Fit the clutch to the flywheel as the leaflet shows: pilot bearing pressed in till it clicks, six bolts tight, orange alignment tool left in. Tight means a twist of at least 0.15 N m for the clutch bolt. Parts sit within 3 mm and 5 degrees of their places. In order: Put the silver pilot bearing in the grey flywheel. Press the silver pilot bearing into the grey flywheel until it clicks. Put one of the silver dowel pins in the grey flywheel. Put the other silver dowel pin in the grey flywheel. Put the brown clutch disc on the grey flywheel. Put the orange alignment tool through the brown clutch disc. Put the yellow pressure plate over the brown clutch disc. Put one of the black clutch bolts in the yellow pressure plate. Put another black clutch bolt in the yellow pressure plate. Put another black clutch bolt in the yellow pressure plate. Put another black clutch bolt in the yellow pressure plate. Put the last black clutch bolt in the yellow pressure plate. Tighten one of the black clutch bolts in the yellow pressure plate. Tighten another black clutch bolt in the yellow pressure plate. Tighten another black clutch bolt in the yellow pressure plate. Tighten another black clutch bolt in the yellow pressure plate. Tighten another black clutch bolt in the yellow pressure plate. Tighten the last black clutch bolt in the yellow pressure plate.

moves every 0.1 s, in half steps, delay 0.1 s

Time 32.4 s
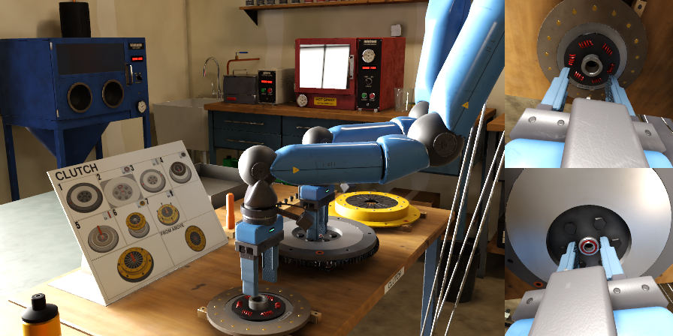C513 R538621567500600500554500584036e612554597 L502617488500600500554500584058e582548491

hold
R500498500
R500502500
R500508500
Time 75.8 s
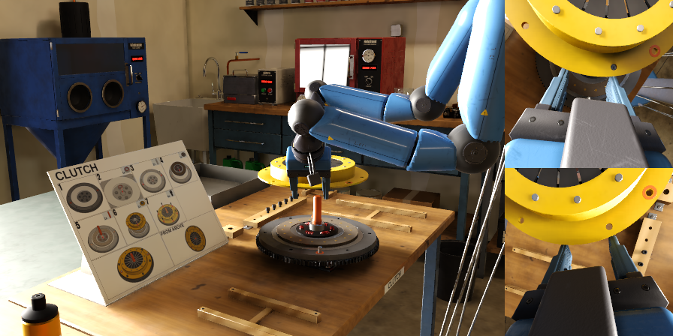C513 R543592626492584447401500516060e619546619 L533592554510584553599498484060e604555502

R509486398490498502500 L507484436
R511488411490500502500 L504488449510500502500
R519494428490508503500 L495494470509508503500
R526500442492516503500 L484502488507518503500
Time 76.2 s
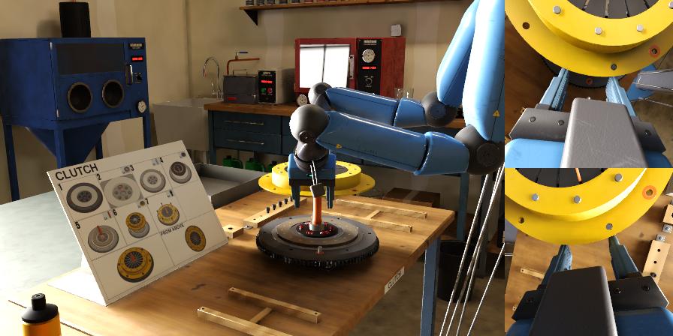C513 R544592607490584446402500518060e624550611 L532592535511583554598499482060e606555500

R530504455492520503500 L476506504506522501500
R529506461492522503500 L478508515506522501500
R529506465492522503500 L479508521506524501500
R529504467492522503500 L480506525506524501500
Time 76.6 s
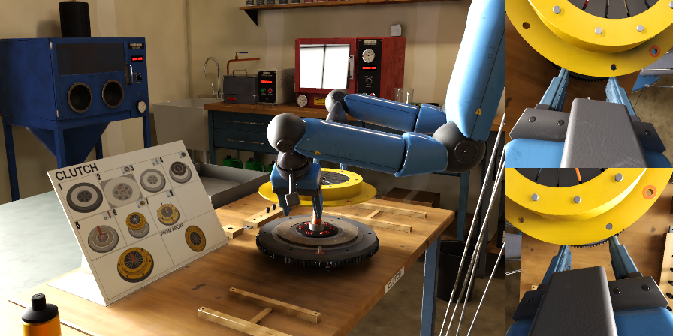C513 R551597602481584450407500536060e636553606 L526596533520584551594499465060e596553501

R527502468493522505500 L482506529506524501500
R523502468493522505500 L482508529506524501500
R521502466495522505500 L484508531508524499500
R521502466495522505500 L485508533508524499500
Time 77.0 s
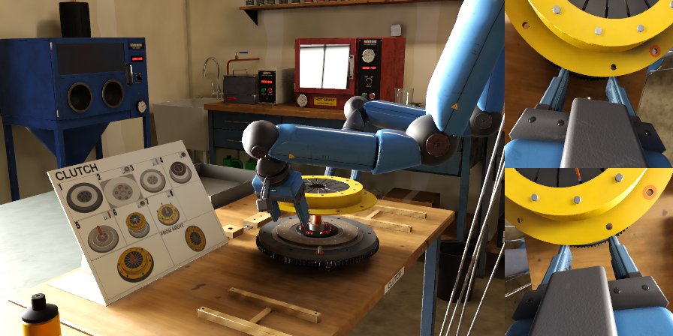C513 R557602598472585455416500553060e649555601 L520601536529585545585499447060e584550502

R519502467493522505500 L487508534506524499500
R517502465493522507500 L489510534506524499500
R513502466495522507500 L489512534504524499500
R511506468497520505500 L493514533504520499500
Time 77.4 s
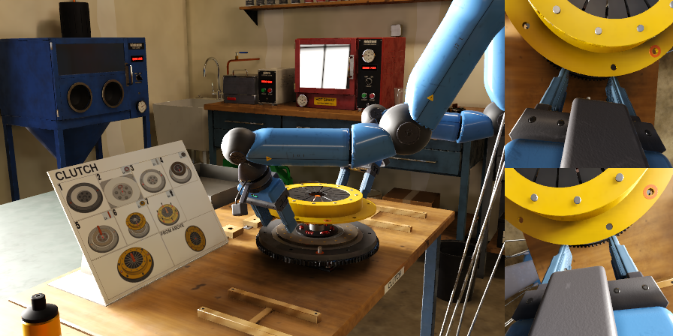C513 R563607594465586463428500569060e662555598 L514606540537585538573499431060e573545506

R502510473500512502500 L500518526500514502500
R495510481502504500500 L509522519499506504500
R490506485502498502500 L512518514499500504500
R488500488501496504500 L514512512498498502500
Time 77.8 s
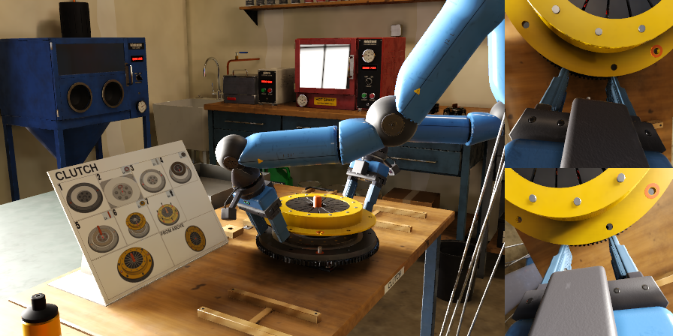C513 R566614591467589470435501576060e666554598 L511613543536588530566499424060e567542509

R486490488497496507500 L514500512502498500500
hold
hold
R484480488500496510500 L516492510
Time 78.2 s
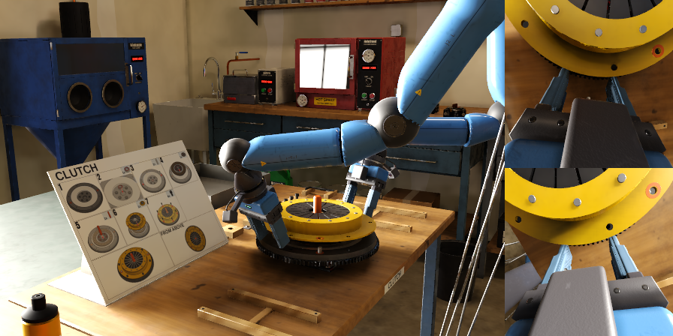C513 R566616591469591472435501576060e665554599 L511615543533590528565500424060e568543510

R482484487502496510500 L516496510507498495500
L515498508509496495500
L513498508
hold
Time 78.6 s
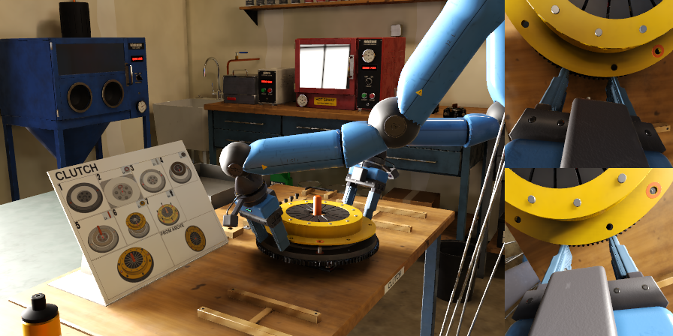C513 R566618591469592474435500576060e664554599 L511617542532590530566502425060e568543509

R484476488496496511500
hold
hold
R486482490 L516492514
R486486490 L514496514507498495500
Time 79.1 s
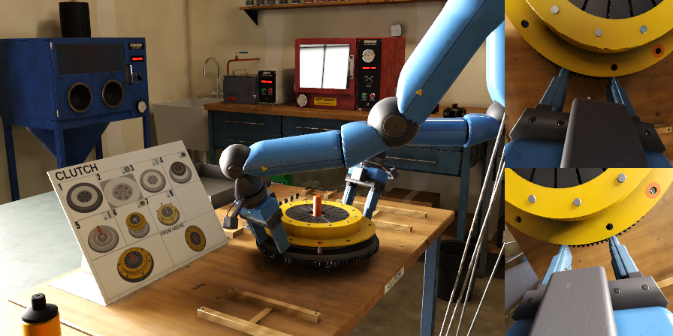C513 R566617591469592474435500576060e664554599 L511618542532590530566502425060e568543509

R486488488 L514498512
R484488488 L514498512
R484490488 L514498512
R484488488 L514498512
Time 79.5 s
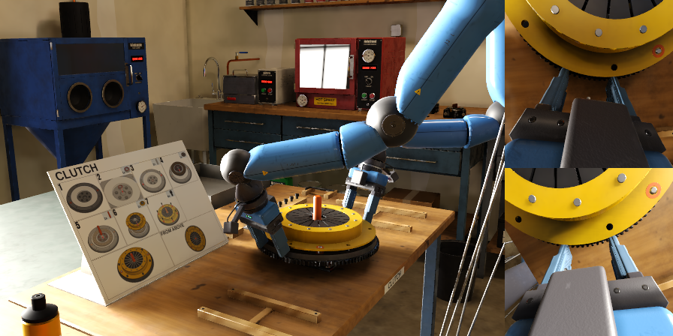C513 R566620591469592474435500576061e664554599 L511620542532589531566502425060e567542509

R484488488 L516498512
R484492488 L516502512
L516504512
hold
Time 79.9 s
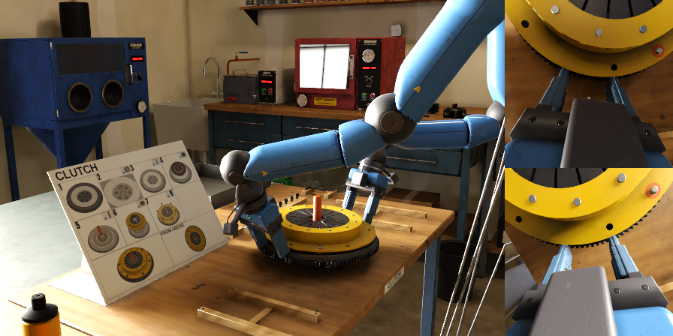C513 R566621591468591473435500576060e663554599 L511621542532589531566503425060e566541509

hold
R489492494 L511504508
R493492495 L507504505
R496492499 L504504501
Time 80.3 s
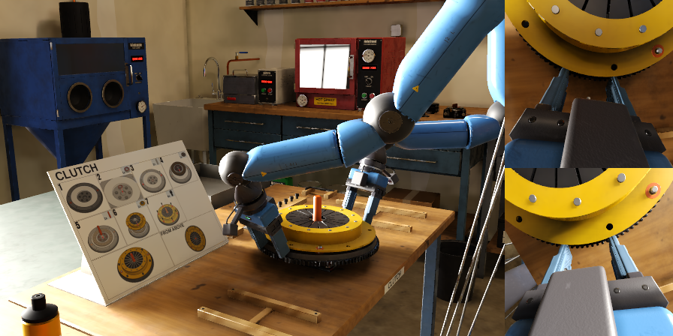C513 R566621591468591472435500576060e664554599 L511621542534589532566502425060e565541509

R500492502 L502502500
R503490504 L500500498
R507496507 L497500494
R510496511 L493496491
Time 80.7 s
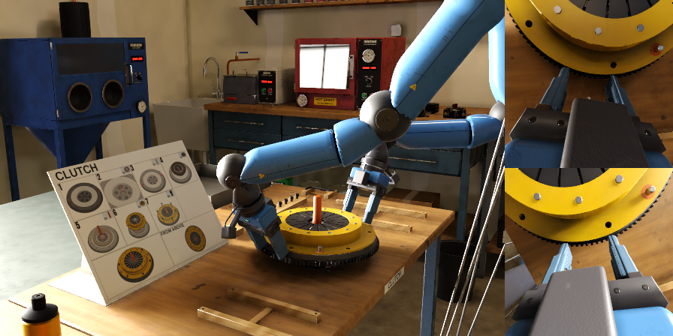C513 R567620592466590472434498575060e665554599 L510621542534588533566502425060e563540509

R510492511 L488490490500500500500
R509474509 L488472490
R509454509502502500466 L491454491500498500500
R509442519502506500500 L491446493496482503500
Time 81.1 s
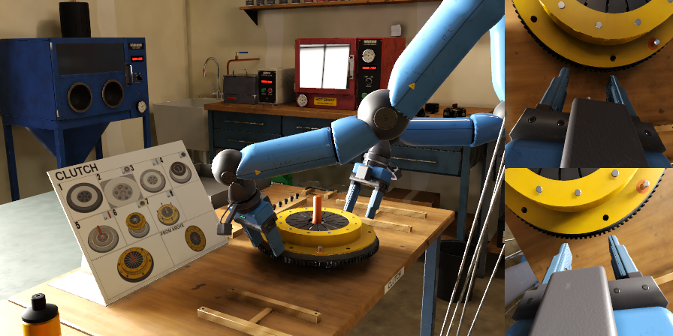C513 R569617594466589472434498575060e667554598 L508618540534588533566502425060e562539508

R507442535502514498500 L491448495493464505460
R500462569505534491500 L494464499489446506460
R493486600508554487500 L492480501487434506460
R487502615507566483500 L492490501485428506500
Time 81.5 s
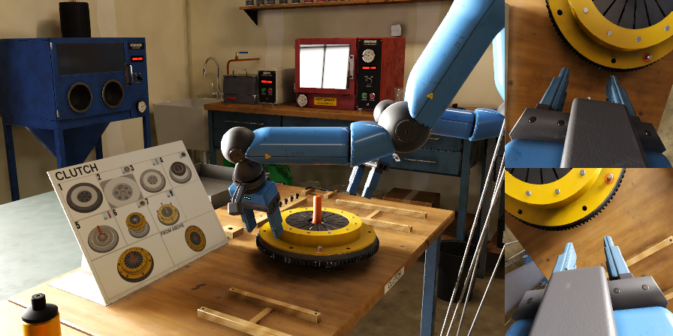C513 R570606605465592481449498586039e669554596 L506608539519591536586501450060e571545506

R486510621507570481500 L494494501483428505500
R486512623505570479500 L496498501482428501470
R488512621503570479500 L498500498482428499500
R490510619499570480500 L500500498483428496500
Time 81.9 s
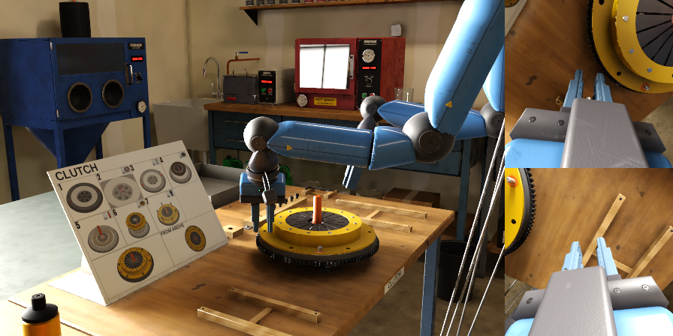C513 R568608628472596498492499600026e658555598 L505607539500596530600501496020e583550506

R490510619497570480500 L502500498483428494500
R489510617495570481500 L502500498485428492500
R489510615493570483500 L504500499486426490500
R490508605492566485500 L504500499486426488500
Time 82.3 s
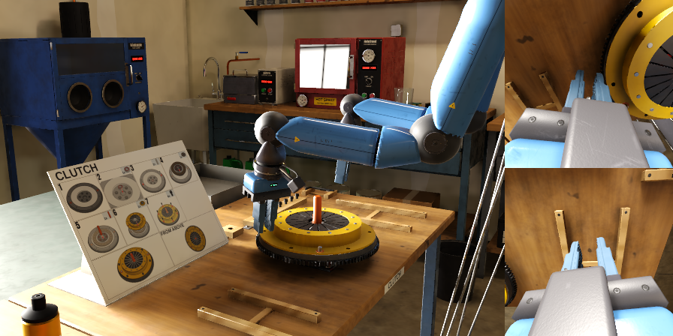C513 R566610657490599506549500587026e641554608 L505607538491599513584500554017e587551508

R491506590490556487500 L504500499488428486500
R494504568493542491500 L506498499492434485500
R496500543495528495500 L506498499494444489500
R499498518498514498500 L506498499497466492500
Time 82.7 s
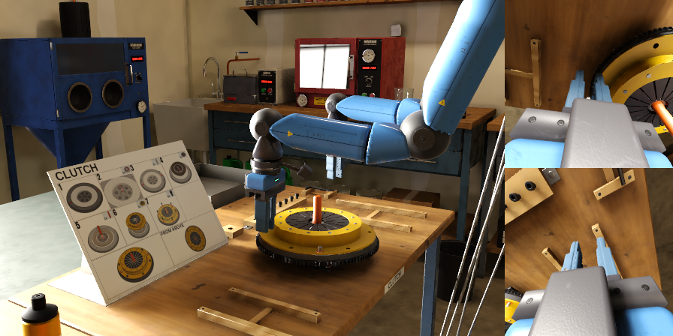C513 R565612674499600501576500564026e627548622 L506607538497600502550500586017e583549510

hold
hold
R500500500
hold
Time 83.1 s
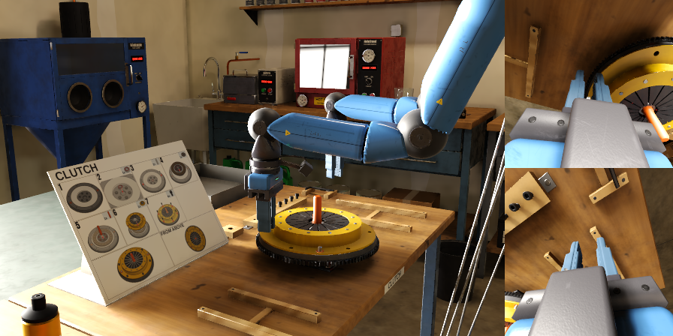C513 R565612676500600500580500560026e626547624 L507607538500600500537500593017e582549511

hold
B503500509
B507500525
R498498498 B512500541
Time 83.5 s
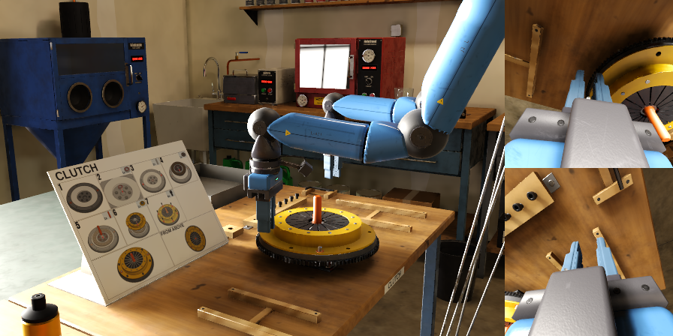C513 R562612675500600500579501561026e624547624 L506606536500600500535500594017e582549511

B515500553
B517501561
L496502499 B518501564
B518500563
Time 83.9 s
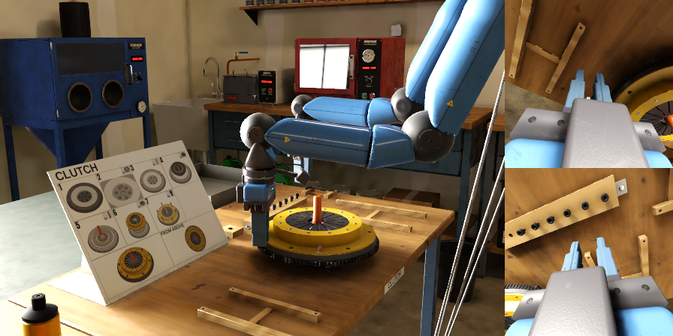C513 R534612661500600500568500574026e606547621 L503607514500600500519500598017e582549502

B515500556
B512500543
B507500527
B503500511
